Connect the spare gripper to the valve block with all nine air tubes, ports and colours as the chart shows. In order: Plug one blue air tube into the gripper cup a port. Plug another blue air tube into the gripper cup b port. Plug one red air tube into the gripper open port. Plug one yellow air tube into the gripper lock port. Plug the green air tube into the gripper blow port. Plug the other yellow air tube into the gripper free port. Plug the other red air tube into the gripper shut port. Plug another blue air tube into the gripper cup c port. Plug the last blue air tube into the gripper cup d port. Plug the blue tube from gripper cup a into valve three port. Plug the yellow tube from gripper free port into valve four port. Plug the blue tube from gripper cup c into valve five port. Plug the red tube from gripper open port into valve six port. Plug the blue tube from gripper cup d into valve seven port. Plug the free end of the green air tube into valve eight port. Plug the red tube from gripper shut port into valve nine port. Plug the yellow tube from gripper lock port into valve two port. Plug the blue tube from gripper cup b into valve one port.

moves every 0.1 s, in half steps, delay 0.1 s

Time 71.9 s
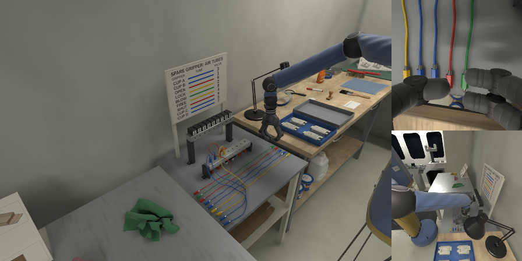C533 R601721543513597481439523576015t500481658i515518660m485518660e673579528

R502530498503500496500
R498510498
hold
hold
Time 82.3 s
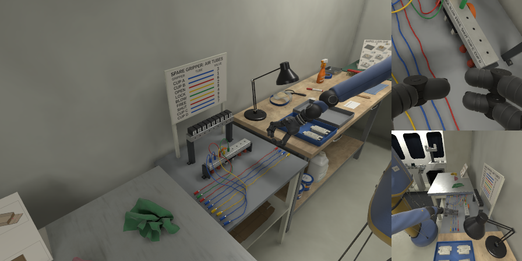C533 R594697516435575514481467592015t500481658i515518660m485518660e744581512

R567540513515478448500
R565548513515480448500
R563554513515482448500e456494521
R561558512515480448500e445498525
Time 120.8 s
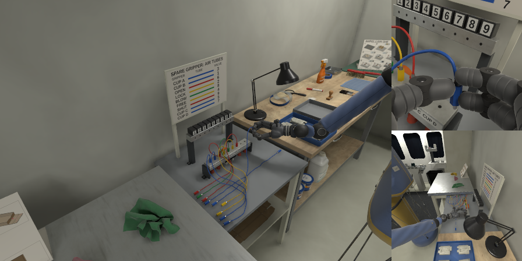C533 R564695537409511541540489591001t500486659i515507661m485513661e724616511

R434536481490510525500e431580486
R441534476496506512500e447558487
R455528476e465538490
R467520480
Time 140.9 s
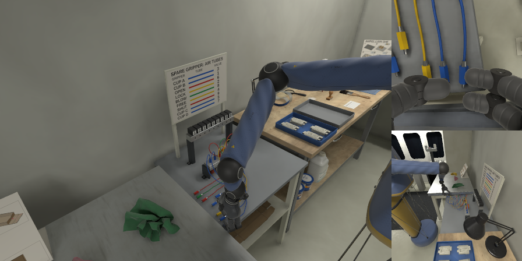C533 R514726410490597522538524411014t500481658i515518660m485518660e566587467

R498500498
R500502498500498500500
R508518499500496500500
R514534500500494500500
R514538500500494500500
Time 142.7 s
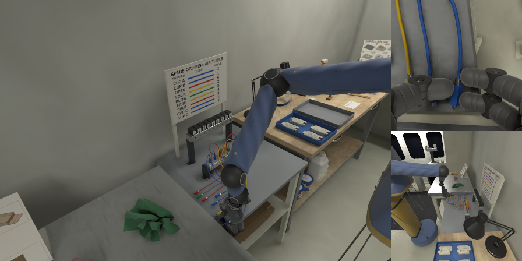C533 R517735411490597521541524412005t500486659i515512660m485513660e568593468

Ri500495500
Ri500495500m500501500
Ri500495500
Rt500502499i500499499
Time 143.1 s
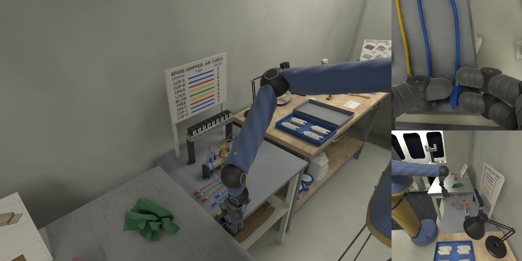C533 R517735411490597521541524412005t500483659i515507661m485514659e568593468

Rt500504498i500498498m500498500
Rt500505498
R500502498
R500492498i500497498m500498499
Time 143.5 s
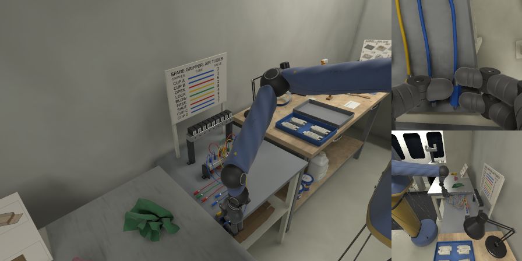C533 R517735411490597521541524412003t500485658i515507660m485513659e568593468

R498480498t500504498i500496498m500497499
R500466498t500505498e513464529
R504456499m500496499e515456533
R506452501t500506497i500495497m500496498e518458536
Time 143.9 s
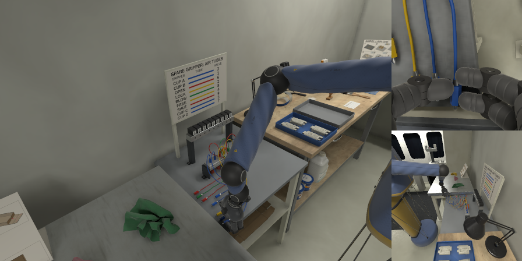C533 R518729411489597522541524412003t500485658i515508661m485513660e567588470

R506456501i500494497m500495498e520464536
R502472500t500506497e519472532
R500492498
hold
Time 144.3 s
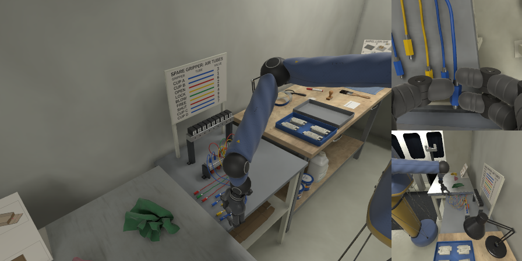C533 R519721411489597522541524412003t500485659i515508661m485513660e568583471

hold
hold
hold
hold
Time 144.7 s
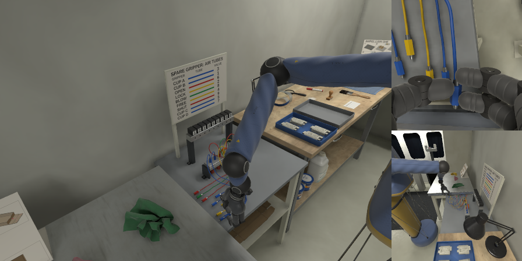C533 R519721411490597522541524412003t500485659i515508661m485513660e568583471

R500504500
hold
hold
hold
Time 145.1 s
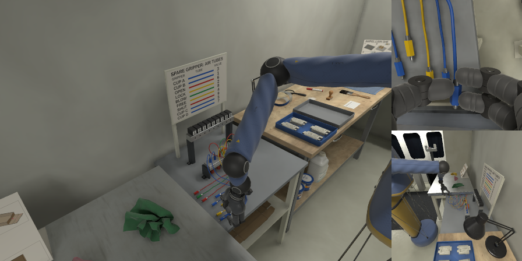C533 R519722411490597522541524412003t500486659i515508661m485513660e568583471

R499470504498508502500t500508496i500492496m500493497
R500436510495518503500t500512493i500489493m500490495
R501408518495524503500t500513492i500488493m500489494
R503394521493530503500e546428563
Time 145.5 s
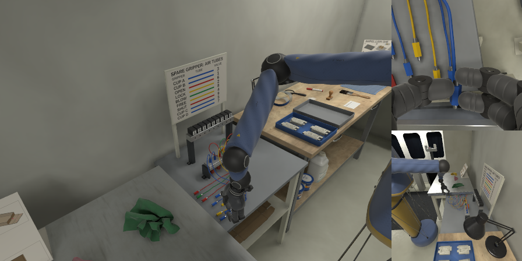C533 R519712413490597520533523408002t500486659i515507661m485513660e571576477

R500384526491534505500t500514491m500489494e555418568
R498384534491536503500
R497394552491538503500
R491406576491542503500e588432582
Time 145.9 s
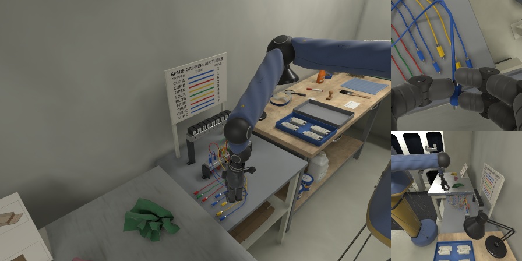C533 R519687421491598517508518402001t500486659i515507661m485513660e580561487

R488432595489544502500e586402569
R486452609491542503500e582392556
R482472617492538501500e587436561
R482490621492536501500
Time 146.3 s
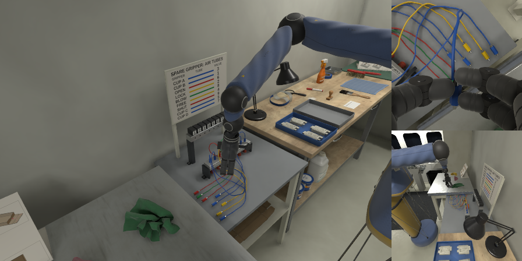C533 R517674443493599513477511403001t500486659i515507661m485513660e592543496

R483500625494536501500
R483502625494534501500
R482504621496534501500e575510551
R482504621496534501500e566512543
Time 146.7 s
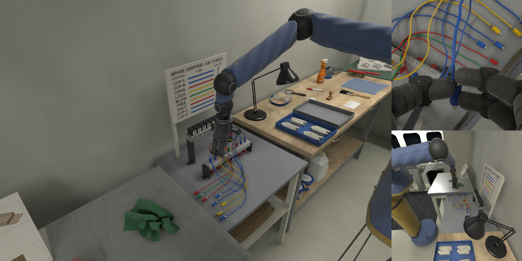C533 R513673470496600508452505412001t500486659i515507661m485512660e603546504

R482504621496534501500e558516538
R482504621496534501500e551518533
R482504621496534501500e542520527
R483508615498530500500e527522519
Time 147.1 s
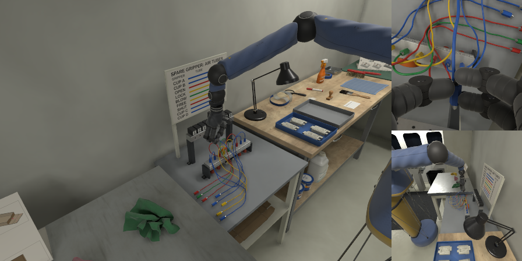C533 R509674497497600504431501428001t500486659i515507661m485512660e607550508

R482522594498524500500e516532513
R480536570500516500500e507536507
R480544545502508500500e503536505
R482546525e503536505
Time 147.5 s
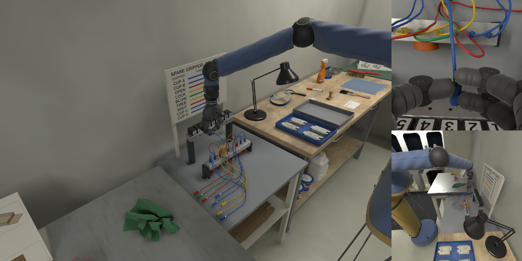C533 R505680517499600502420500440001t500486659i515507661m485512660e604557506

R486542514e507530507
R488532510
R493518505
hold
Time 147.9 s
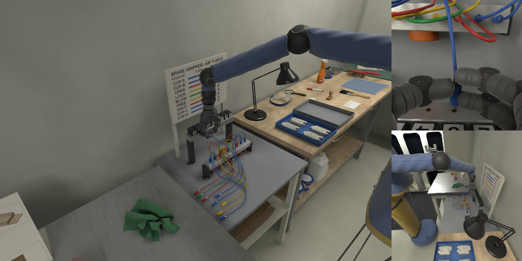C533 R502688520499600502420500440001t500486659i515507661m485512660e600562504

R499500496
hold
hold
hold
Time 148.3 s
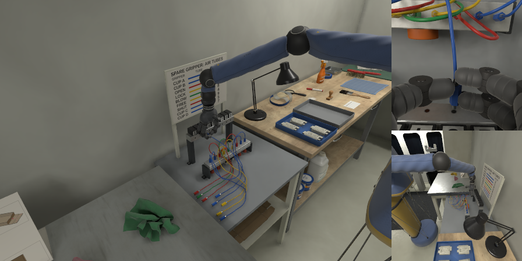C533 R502688520498600503420500440001t500486659i515507661m485512660e600561504

hold
R499498496
hold
hold
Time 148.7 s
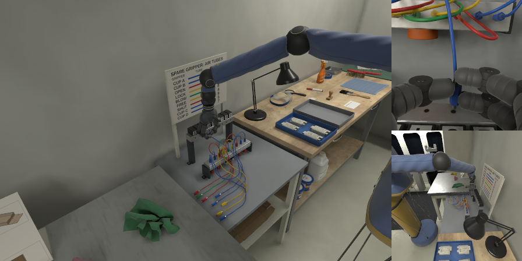C533 R502688520498600503420500440001t500486659i515507661m485512660e600561504

hold
hold
hold
hold
R500504498
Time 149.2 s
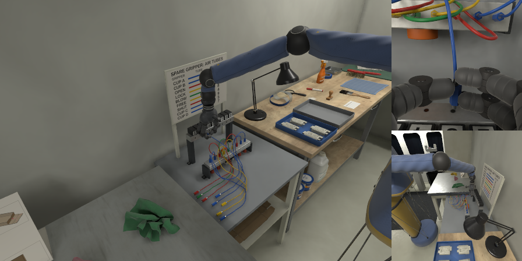C533 R502688520498600503420500440001t500486659i515507661m485512660e600561504

R500506500498498500500
R498506502498496500500
R498504502
R498504502
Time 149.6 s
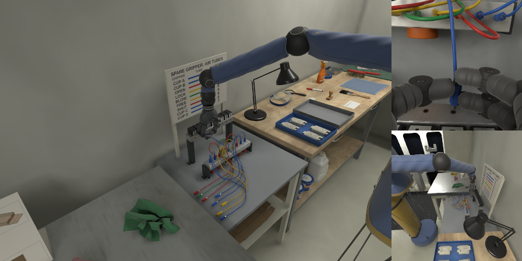C533 R501689521498600502421500439001t500486659i515507661m485512660e600562504

R496502501500500498500
R493500503
R493500503
R495500505
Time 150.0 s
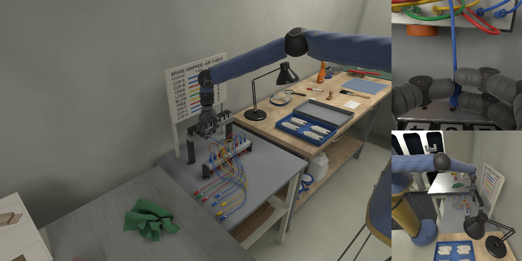C533 R500689522499600501421500439001t500486659i515507661m485512660e598563502

R495500507
R490500509
R490500511
R490498511
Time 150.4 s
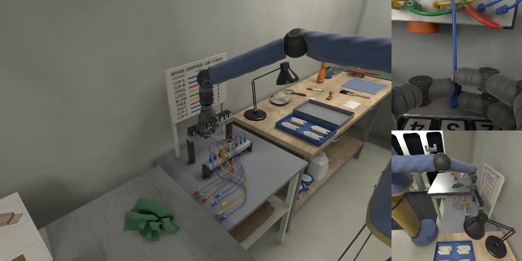C533 R500689523500600501421500439001t500486659i515507661m485512660e597564502

R488498512
hold
hold
R494500499i500488493
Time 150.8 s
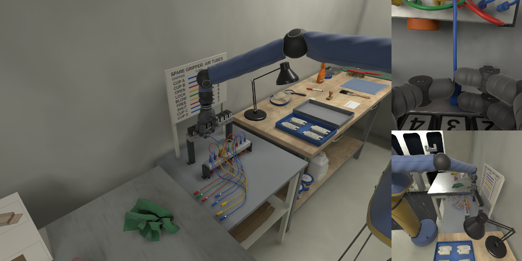C533 R499689524499600502421500438001t500486659i515507661m485512660e596564501

R497500493t500510494i500493495m500493496
R497500491t500502498i500503498m500500499
R497498491t500496499i500510499m500505500
R497484493t500495500i500511500m500506501
